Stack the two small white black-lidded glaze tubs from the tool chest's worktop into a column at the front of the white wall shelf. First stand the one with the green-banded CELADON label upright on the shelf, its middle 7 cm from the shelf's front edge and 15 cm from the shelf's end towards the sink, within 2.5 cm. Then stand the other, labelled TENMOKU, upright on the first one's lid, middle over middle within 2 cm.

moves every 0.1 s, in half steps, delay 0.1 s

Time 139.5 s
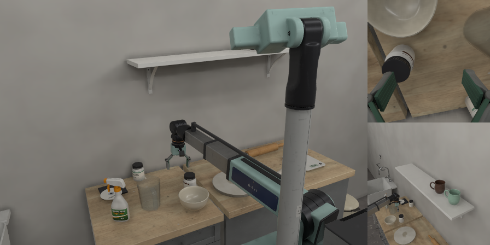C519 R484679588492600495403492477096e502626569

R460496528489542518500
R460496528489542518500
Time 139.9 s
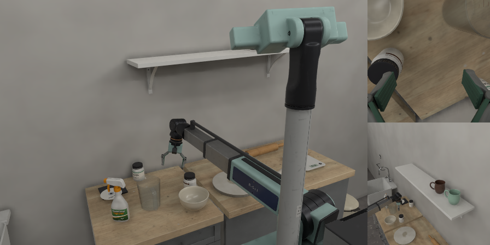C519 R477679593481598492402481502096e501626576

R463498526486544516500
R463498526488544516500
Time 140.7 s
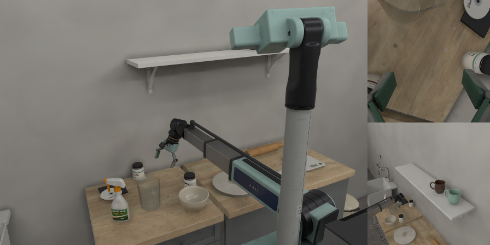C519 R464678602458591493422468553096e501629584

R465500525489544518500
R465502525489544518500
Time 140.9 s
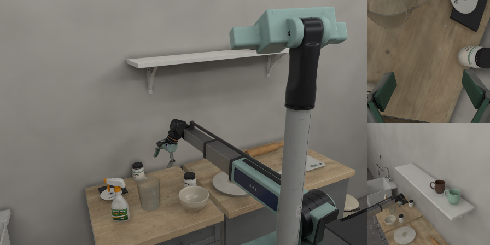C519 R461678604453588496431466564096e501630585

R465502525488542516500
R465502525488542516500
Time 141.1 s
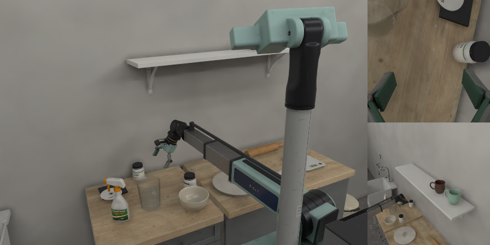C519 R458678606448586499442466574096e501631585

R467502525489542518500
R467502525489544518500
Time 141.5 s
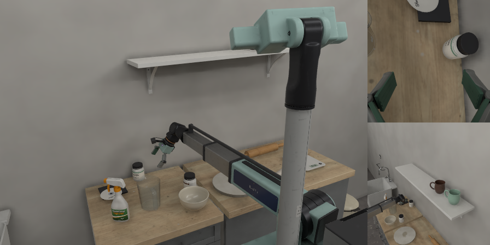C519 R452679611441580507466467588096e500634585

R465502525488542516500
R468504527488542516500
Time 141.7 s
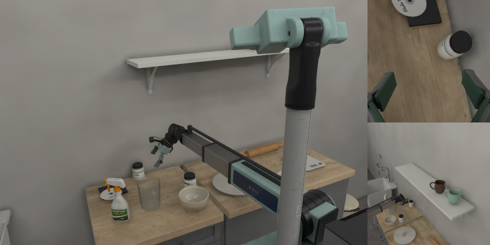C519 R449679613438578512480469593096e498636585

R468504527489542518500
R466506527489544518500
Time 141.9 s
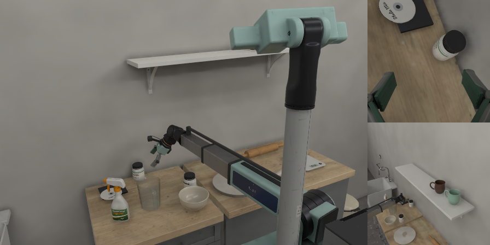C519 R446679615437575517493472596096e497637584

R466506527489544518500
R464508528488544516500
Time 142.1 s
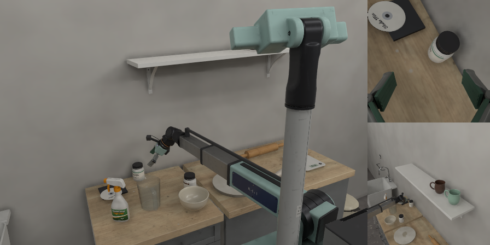C519 R443680617435573523507476597096e495639584

R466506527488542516500
R464508530488542516500
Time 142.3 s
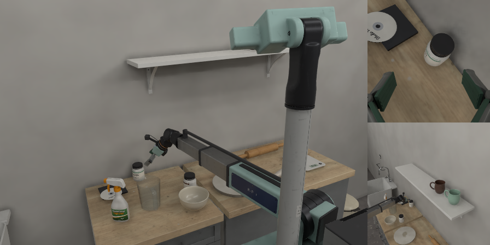C519 R440680620435571529521480596096e492640583

R464508530488542516500
R462510530488544516500
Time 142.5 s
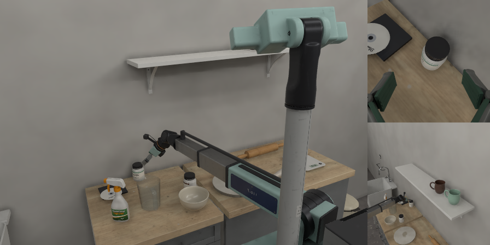C519 R437681622436569534533485593096e489642583

R462512530490542516500
R466514527490540516500
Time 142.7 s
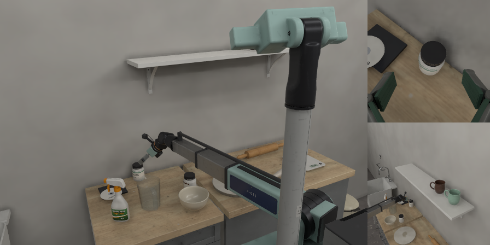C519 R434682625437567540546490588096e486643582

R469514525492534513500
R477512520494526511500
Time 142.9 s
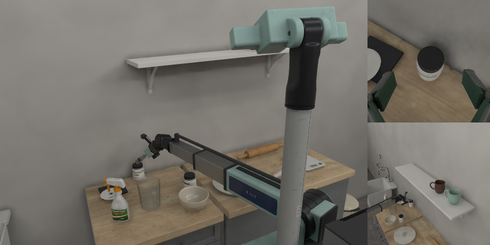C519 R431683627439565545556495583096e482645582

R482508517495518507500
R489506510497510505500
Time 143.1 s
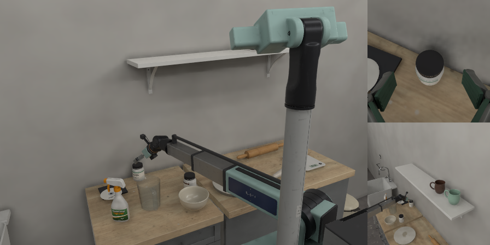C519 R429684629441564548562498578096e478647582

hold
R500500500500502500500
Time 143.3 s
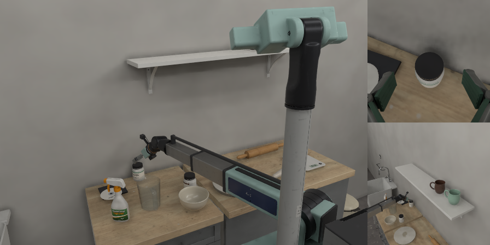C519 R428685630442564549565500576096e477647582

hold
hold
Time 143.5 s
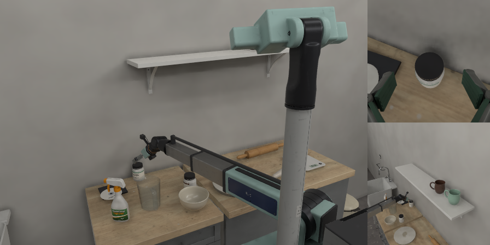C519 R428685630442564550565500576096e477648582

R494516503
R489534508
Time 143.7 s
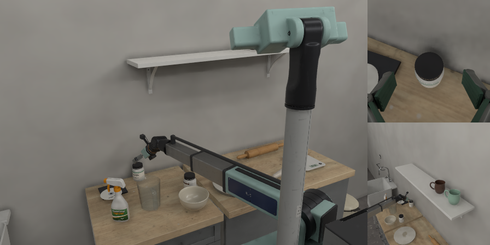C519 R428685630442564550565500576096e477647582

R482556515
R479568519
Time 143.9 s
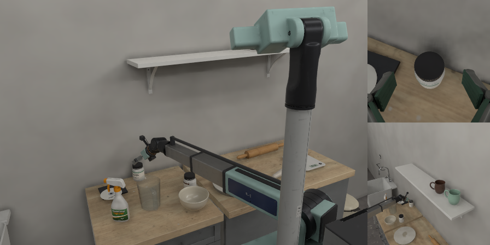C519 R427688631442564550565500576096e476649583

R479570519
R479566519
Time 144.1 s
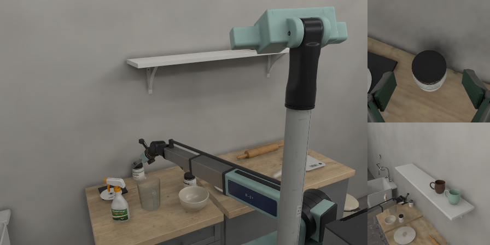C519 R425694632442564550565500576096e474654584

R480560517
R482554515
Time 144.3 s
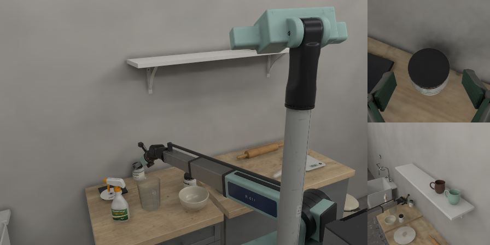C519 R423700634442564550565500576096e472660586

R486548512
R488542512
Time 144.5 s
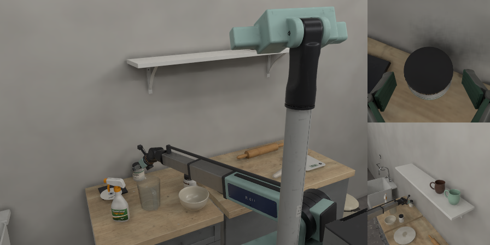C519 R422704635442564550565500576096e471664587

R487536510
R489530510
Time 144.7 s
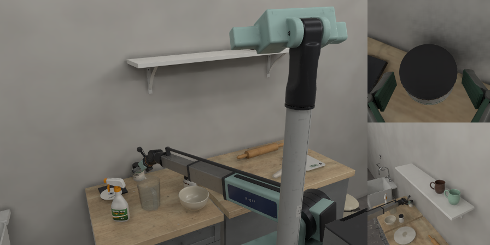C519 R421708636442564550565500576096e470667588

R493520505
hold
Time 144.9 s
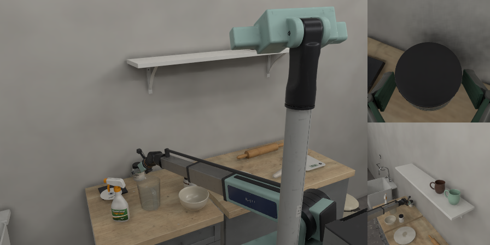C519 R420710637442564550565500576096e468670589

R500502500
R500500500500500500460
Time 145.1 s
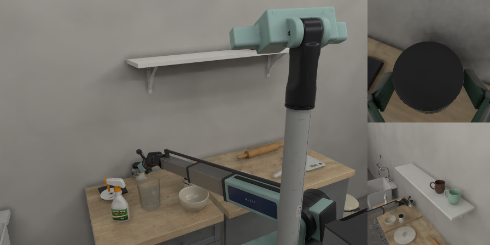C519 R419711637442564550565500576096e468671590

R500500500500500500460
R500500500500500500460
hold
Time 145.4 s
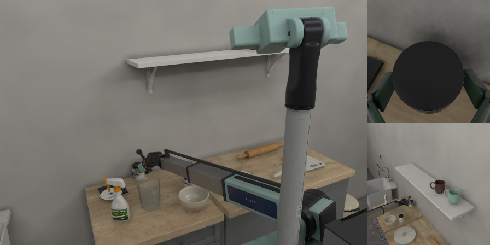C519 R419711637442564550565500576096e468671590

R500500500500500500460
R500502500500500500460
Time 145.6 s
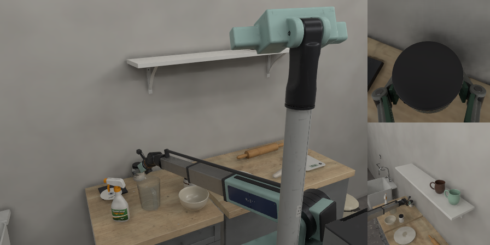C519 R419711637442564550565500576070e468671590

R500500500500500500490
R502488498500500500490
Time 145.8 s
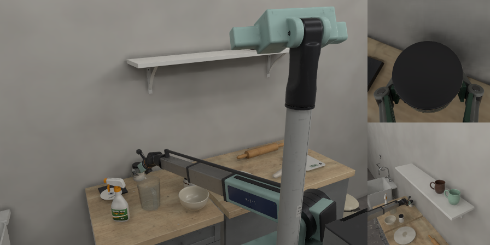C519 R419711637442564550565500576070e468671590

R503474493500500500490
R504454489
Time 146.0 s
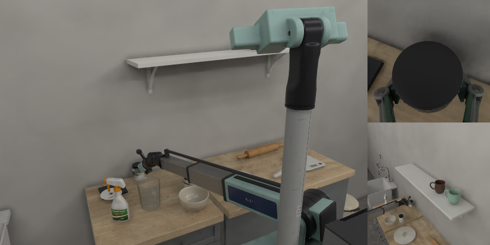C519 R419711637442564550565500576070e468671590

R506444485
R506446487
